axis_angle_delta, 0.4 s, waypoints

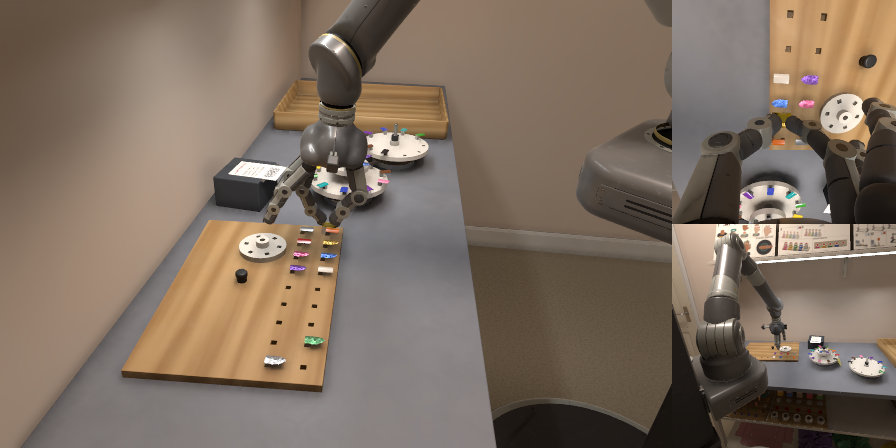R 508 322 119, 5 4 -100, 73 68 7, 3, tips 0 -15 176, 30 101 174, 0 12 178, -30 100 173. Base. Camera -113 880 580, 63 -59 -50, -67 -74 2

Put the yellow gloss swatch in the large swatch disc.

position: 5.2 -13.4 1.7; rotation: -0.64 0.76 0.06 1.7; gripper: 0.0; thumb: 0.0 0.6 -0.2; index: 0.0 -0.1 0.0; middle: 0.0 -0.8 -0.3; ring: 0.0 0.0 0.0
base: 0.0 0.0 0.0
